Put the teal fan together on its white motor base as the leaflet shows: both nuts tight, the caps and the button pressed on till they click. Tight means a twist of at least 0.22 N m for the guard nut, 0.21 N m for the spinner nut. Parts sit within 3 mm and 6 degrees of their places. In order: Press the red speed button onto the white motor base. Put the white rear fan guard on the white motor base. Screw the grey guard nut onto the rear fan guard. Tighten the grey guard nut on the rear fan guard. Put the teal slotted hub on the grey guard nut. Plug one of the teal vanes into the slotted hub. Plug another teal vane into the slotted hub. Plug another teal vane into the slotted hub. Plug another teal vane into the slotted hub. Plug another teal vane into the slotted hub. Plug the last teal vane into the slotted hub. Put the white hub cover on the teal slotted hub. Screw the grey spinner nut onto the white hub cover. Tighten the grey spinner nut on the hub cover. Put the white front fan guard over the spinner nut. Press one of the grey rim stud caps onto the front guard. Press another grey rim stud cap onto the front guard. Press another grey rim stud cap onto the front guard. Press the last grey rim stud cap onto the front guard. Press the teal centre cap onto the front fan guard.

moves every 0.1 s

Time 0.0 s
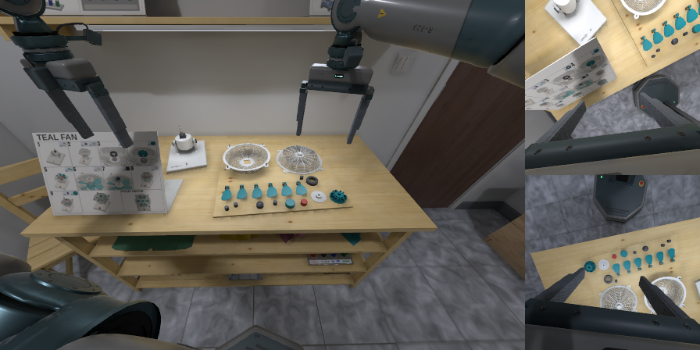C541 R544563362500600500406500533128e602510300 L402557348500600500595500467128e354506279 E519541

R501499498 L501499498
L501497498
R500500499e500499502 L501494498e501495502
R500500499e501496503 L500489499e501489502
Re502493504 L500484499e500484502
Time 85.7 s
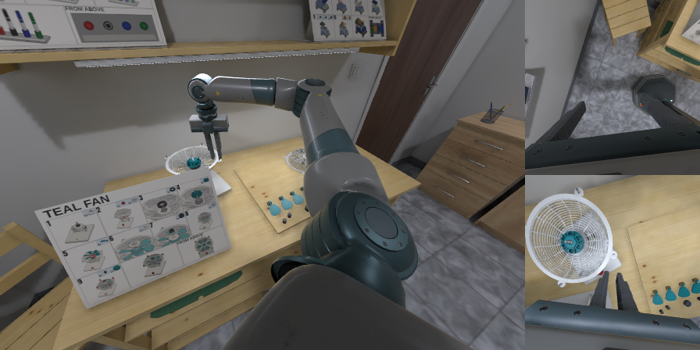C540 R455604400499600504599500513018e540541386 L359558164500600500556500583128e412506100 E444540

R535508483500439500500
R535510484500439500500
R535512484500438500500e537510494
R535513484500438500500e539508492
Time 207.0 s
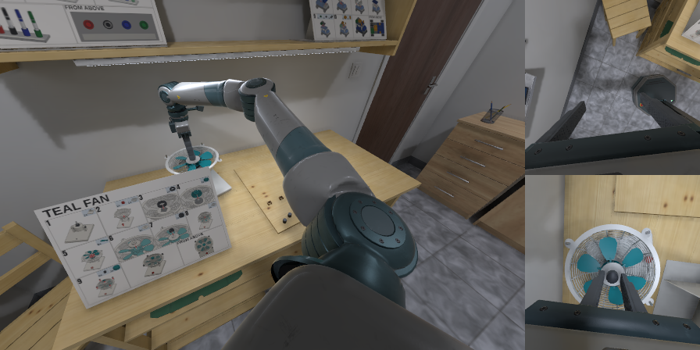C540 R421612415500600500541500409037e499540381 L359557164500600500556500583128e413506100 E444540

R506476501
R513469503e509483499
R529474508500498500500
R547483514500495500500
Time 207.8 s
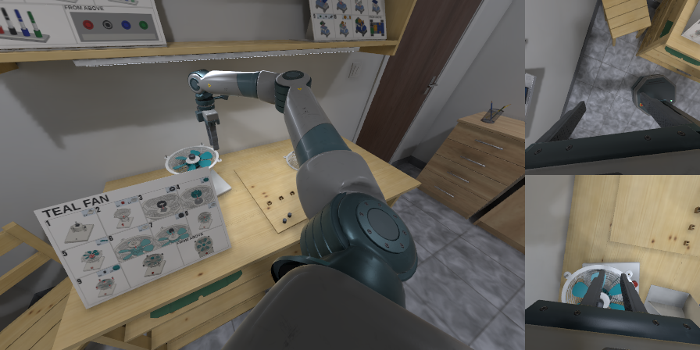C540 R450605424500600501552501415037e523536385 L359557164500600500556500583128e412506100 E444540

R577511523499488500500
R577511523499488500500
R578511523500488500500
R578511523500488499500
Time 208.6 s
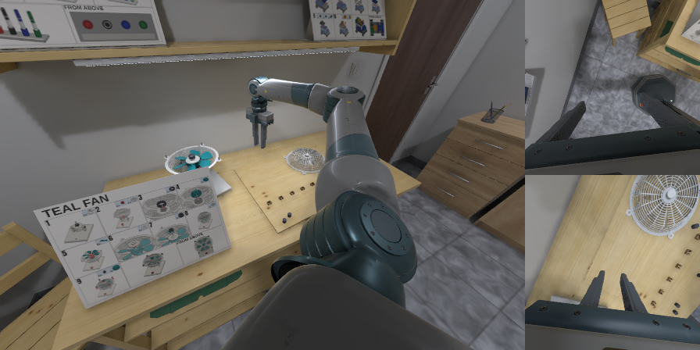C540 R501613440499600500574500433037e562545382 L359557164500600500556500583128e412506100 E444540

R578511523500488500500
R578511523500487499500
R577510523500487499500
R577510523500488499500
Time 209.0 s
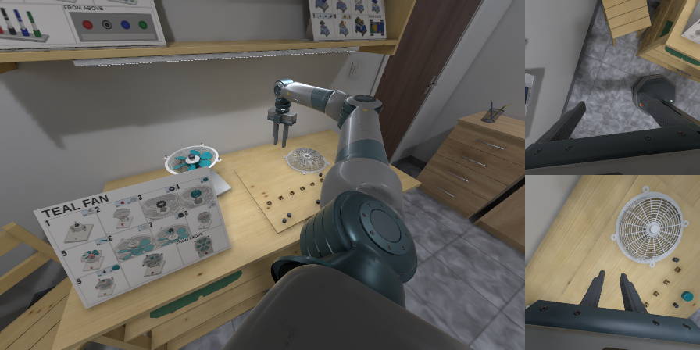C540 R523616447499600500582500443037e573550378 L359557164500600500556500583128e412506100 E444540

R577510523501488500500
R577511522501488500500
R572511520501488500500
R565511519501488499500
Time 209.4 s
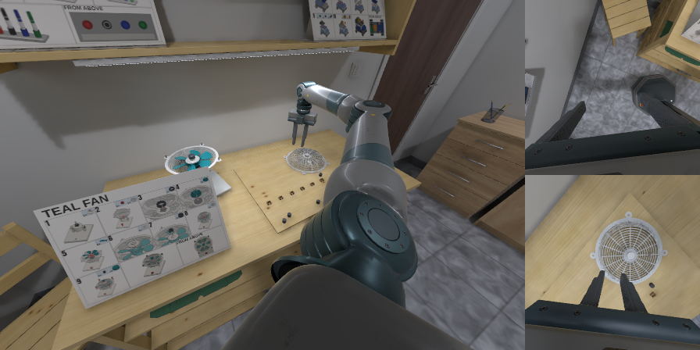C540 R551620455499600500590501456037e579553375 L358557164500600500556500583128e412506100 E444540

R553513515501488499500
R540516511501488499500
R524517507501489499500
R512516503500491499500
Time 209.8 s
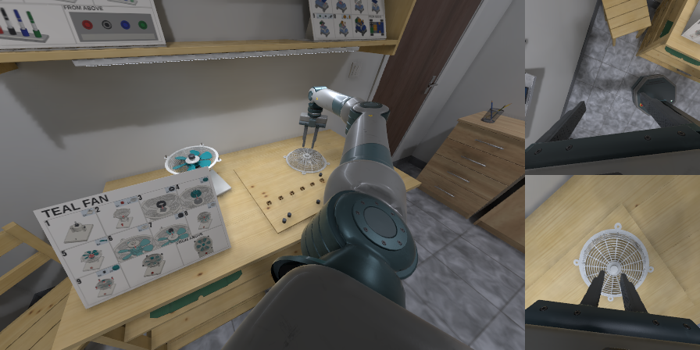C540 R564626459499600500595500469037e579554376 L358557164500600500556500583128e412506100 E444540

R504512501
R501508499
hold
R500501499501500500500
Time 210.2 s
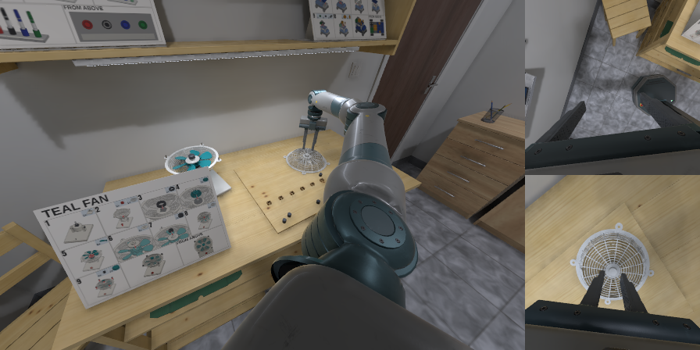C540 R565629459500600500596500472037e578554376 L358557164500600500556500583128e412506100 E444540

hold
hold
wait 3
R500498498
hold
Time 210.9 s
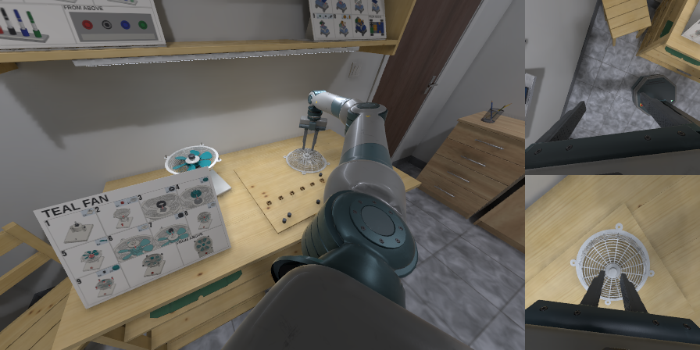C540 R564629460500600500596500472037e579554376 L358557164500600500556500583128e412506100 E444540

hold
R500498499
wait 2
R501504499
R501511499
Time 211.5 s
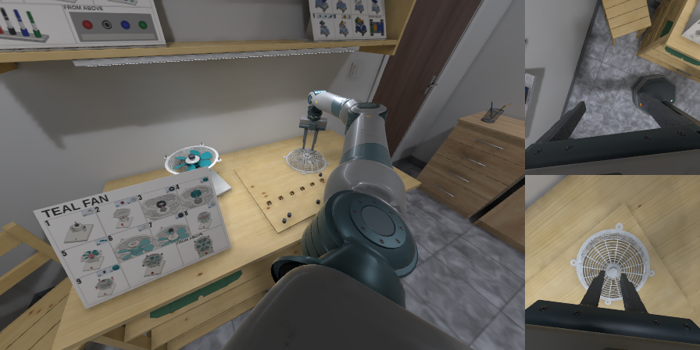C540 R564629460500600500596500472037e579554376 L358557164500600500556500583128e412506100 E444540

R502517499500499500500
R501521499
R501519499
R501516498
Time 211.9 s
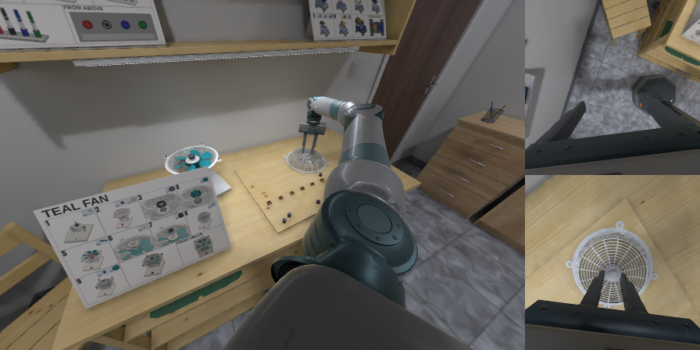C540 R565636460500600500596500473037e577555377 L358557164500600500556500583128e412506100 E444540

R501511498
R500506499
R500503499
R500501499500500500463
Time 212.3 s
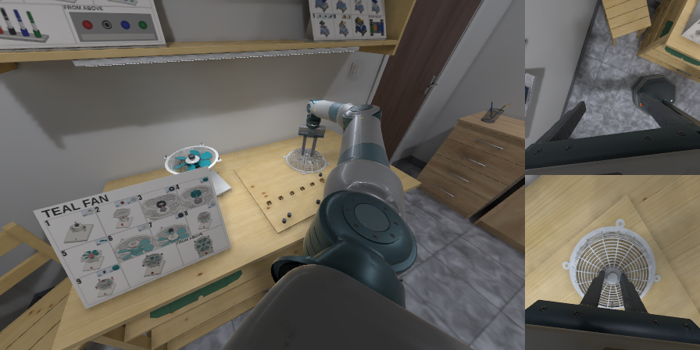C540 R565640459500600500596500473037e577556377 L358557164500600500556500583128e412506100 E444540

hold
hold
hold
R500497499
R500492499
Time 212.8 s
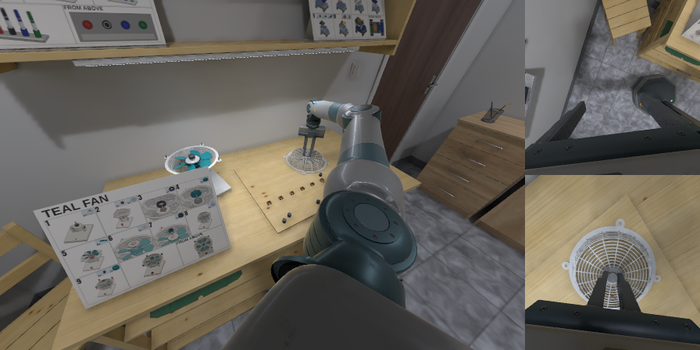C540 R565640459500600500596500473023e577556377 L358557164500600500556500583128e412506100 E444540

R499485499
R495474497
R489465495
R476458491
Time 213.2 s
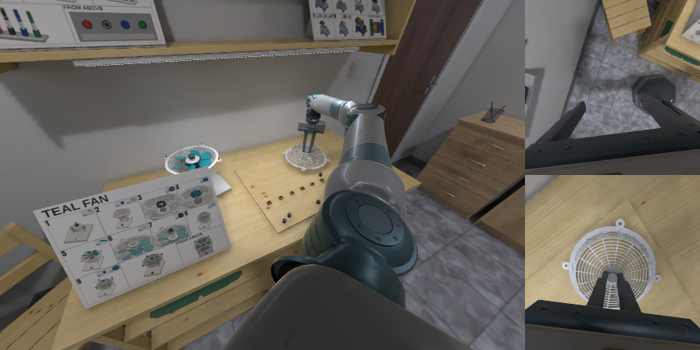C540 R562631459500600500596500473023e578555376 L358557164500600500556500583128e412506100 E444540

R464456487500499500500
R449458483500498500500
R438461479500497500500e493490503
R431463477e487488506
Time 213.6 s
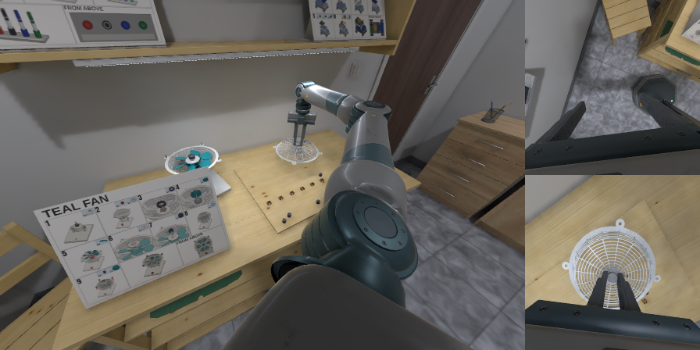C540 R545619454500600501597500475023e580553375 L358557164500600500556500583128e412506100 E444540

R429464476499497501500e482485507
R428465476499497501500
R428465476499497501500
R428466476500497500500
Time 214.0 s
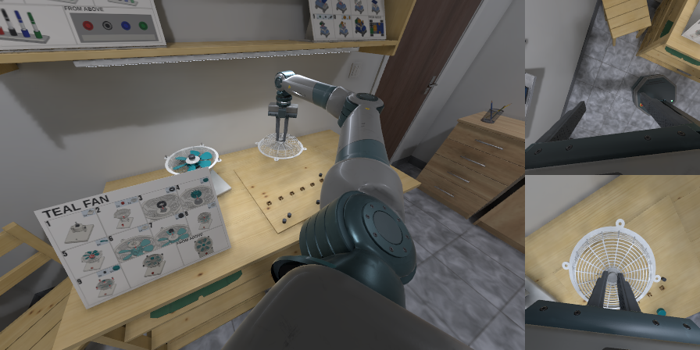C540 R521607446500600500598500478023e574548378 L358557164500600500556500583128e412506100 E444540

R427468476500497500500
R426474475500497500500
R424480475500497500500e455481512
R423487475500497500500e453482510
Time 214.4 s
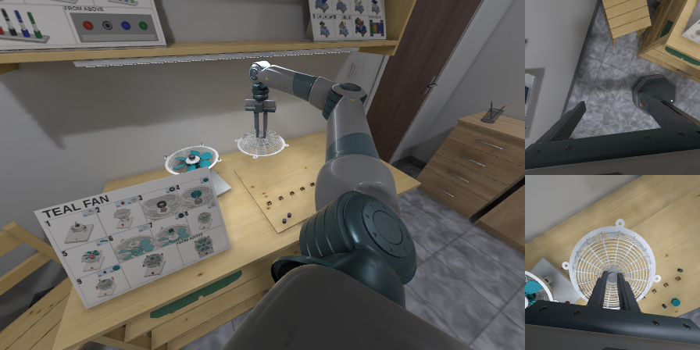C540 R496599438501600500598499481023e561543382 L359557164500600500556500583128e412506100 E444540

R422492475500497501500e450482509
R422496474500497501500
R422498474500497501500
R422499474500497501500
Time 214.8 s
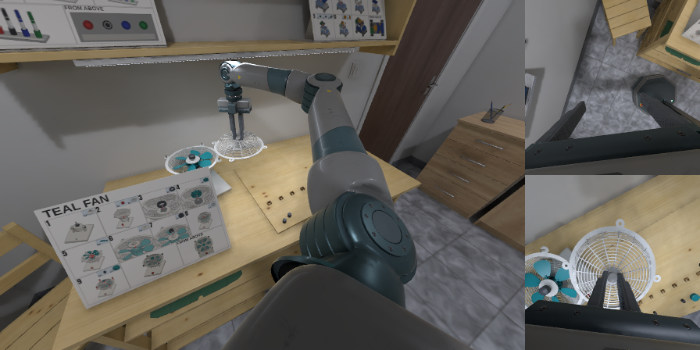C540 R470598430500600500599500485023e544537385 L359557164500600500556500583128e412506100 E444540

R421499475500497501500
R422499475500497500500
R423499475500496500500
R428499476
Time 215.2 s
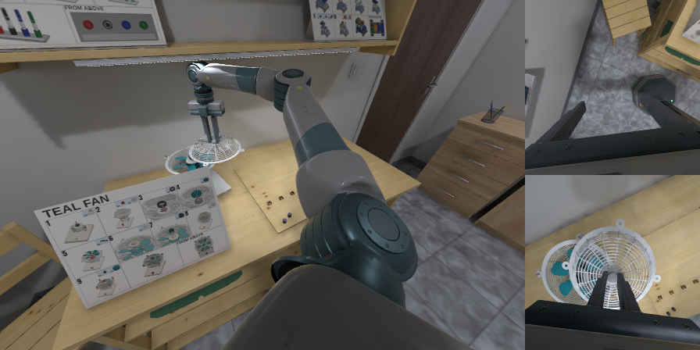C540 R444598422501600500599499488023e523535385 L359557164500600500556500583128e413506100 E444540

R434499478500497501500
R445499482500497501500
R456499485
R468501489
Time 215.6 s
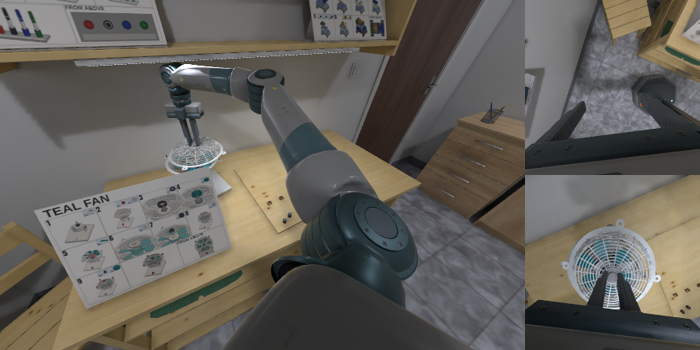C540 R425598416501600499600499491023e504534382 L359557164500600500556500583128e413506100 E444540

R478502492
R488504496
R496504498
R500504499
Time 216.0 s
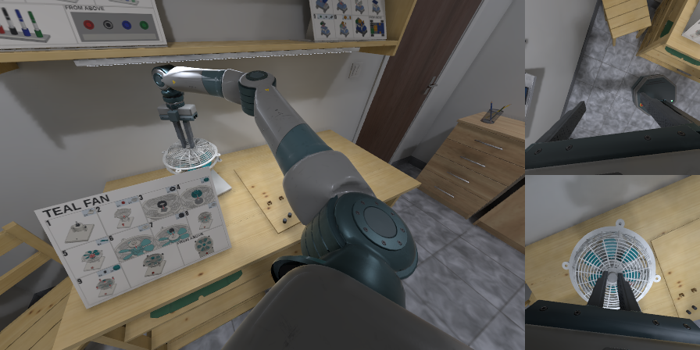C540 R421600415500600500600500491023e499535380 L359557164500600500556500583128e413506100 E444540

hold
hold
Re498497498
R501499500
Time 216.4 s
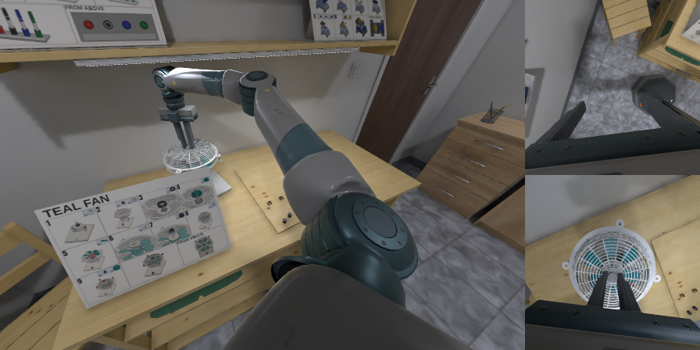C540 R421600415500600500600500491023e499535380 L359557164500600500556500583128e413506100 E444540

hold
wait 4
R502499500
R503499500
hold
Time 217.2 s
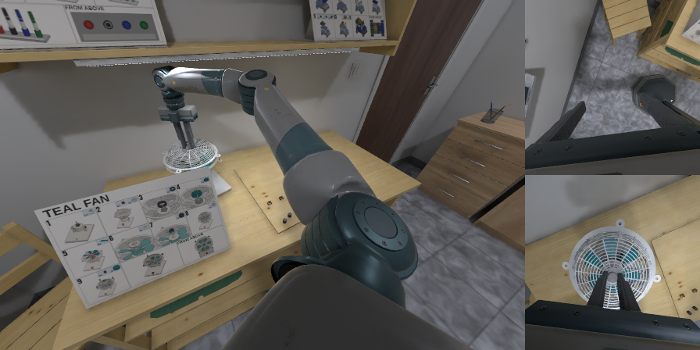C540 R421600415500600500600500491023e499534380 L359557164500600500556500583128e413506100 E444540

hold
hold
hold
R501501500501499500500
R501503500
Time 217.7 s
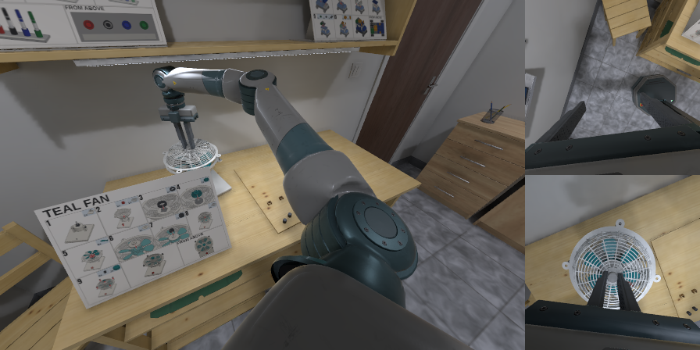C540 R421601415500600500600500492023e499534380 L359557164500600500556500583128e413506100 E444540

R501505500
R501507500
R501508499
R501509499
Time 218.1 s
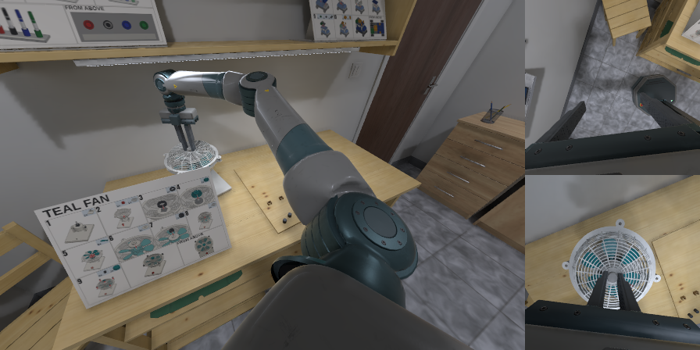C540 R421603415500600500600500492023e499536380 L359557164500600500556500583128e413506100 E444540

R501508499
R501507500
R501504500
R501502500
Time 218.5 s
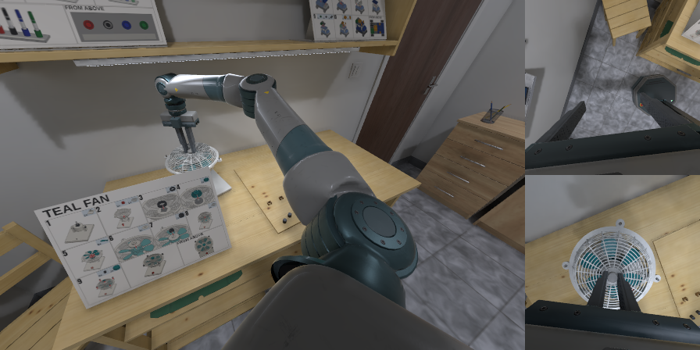C540 R421606415500600500600500492023e499537381 L359557164500600500556500583128e413506100 E444540

hold
R501500499
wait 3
R502500500500500500510
R502500500500500500509
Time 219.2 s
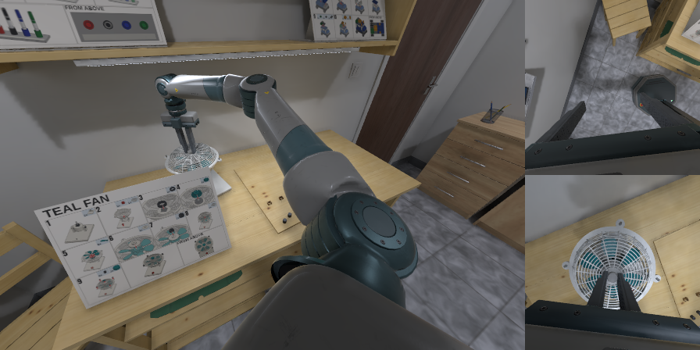C540 R421606415500600500600500492028e499537381 L359557164500600500556500583128e413506100 E444540

hold
R501499500
R501495500
R501489500
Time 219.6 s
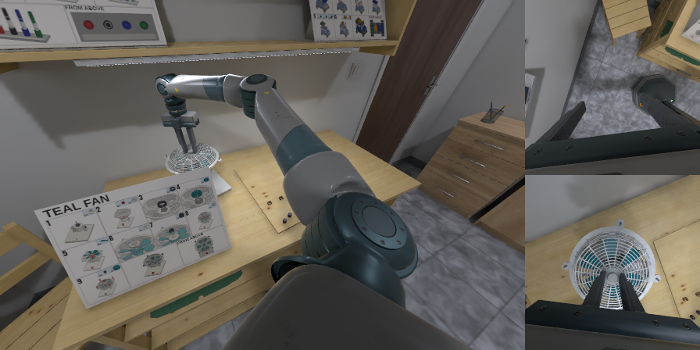C540 R421606415500600500600500492032e499537381 L359557164500600500556500583128e413506100 E444540

R506483497
R514478492
R527481484500500500497
R541490476499501500500
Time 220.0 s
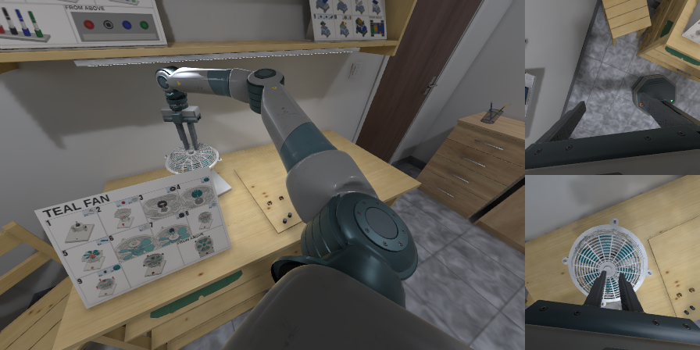C540 R426600412500600501600500492029e504534382 L359557164500600500556500583128e413506100 E444540

R554500468498501500500
R562506463497502500500
R567509460496502500500e572507507
R568510458495502500500e572510503
